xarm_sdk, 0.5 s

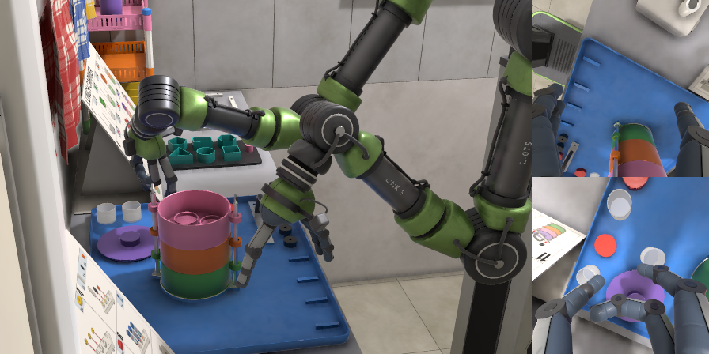R 630 -167 97, -10 -10 -99, -53 85 -4, 15, tips 0 -29 145, 12 29 147, -12 -23 107. L 441 199 136, 0 0 -100, 93 37 0, 126, tips 0 79 143, 12 -78 144, -12 -79 144. Base. Camera 660 1103 761, -18 -87 -45, -98 19 2
right.set_servo_cartesian([629.8, -167.5, 97.2, -178.0, -7.8, -148.4])
right.set_gripper_position(103)
right.move_thumb(0.0, -28.9, 145.4)
right.move_index(11.5, 29.3, 146.5)
right.move_middle(-11.5, -22.6, 106.9)
left.set_servo_cartesian([440.6, 198.8, 135.7, -180.0, 0.0, 111.9])
left.set_gripper_position(850)
left.move_thumb(0.0, 79.3, 143.2)
left.move_index(11.5, -78.1, 144.1)
left.move_middle(-11.5, -78.8, 144.4)
base.move(0.0, 0.0, 0.0)

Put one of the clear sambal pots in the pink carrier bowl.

right.set_servo_cartesian([693.8, -191.5, 82.5, -177.7, -9.8, -139.0])
right.set_gripper_position(105)
right.move_thumb(0.0, -28.8, 146.2)
right.move_index(11.5, 29.1, 146.6)
right.move_middle(-11.5, -22.5, 103.7)
left.set_servo_cartesian([440.6, 198.8, 135.4, -180.0, 0.0, 111.9])
left.move_thumb(0.0, 79.6, 143.1)
left.move_index(11.5, -79.0, 144.2)
left.move_middle(-11.5, -79.0, 144.2)
base.move(0.1, 0.0, 0.0)
